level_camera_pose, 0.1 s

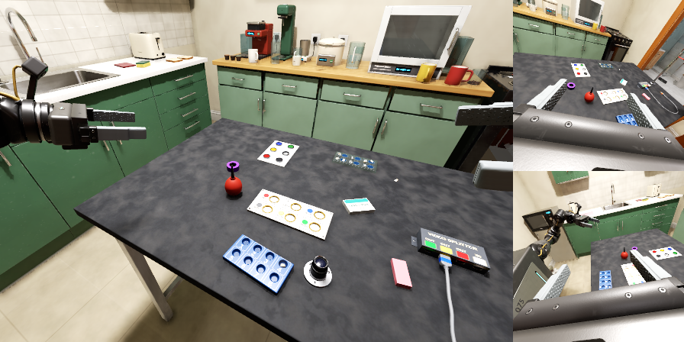R 209 98 184, -85 23 48, 49 -3 87, 110. L -248 188 417, 81 27 53, 57 -9 -82, 110. Camera 466, 0 59 81, 100 0 0
R552525296415523548549497587110 L438547354581527553557491418110

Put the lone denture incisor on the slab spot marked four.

R545525300411523540541497591110 L426547347575527560564491423110
